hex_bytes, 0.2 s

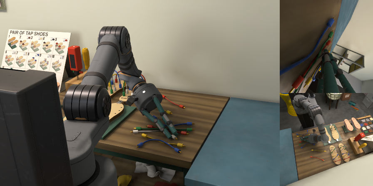R 77 579 1016, 47 47 -75, 86 -44 26, 14. Base. Camera 598, -2 39 92, 100 6 0

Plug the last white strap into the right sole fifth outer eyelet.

7978427BA8038247FCFF6800800800
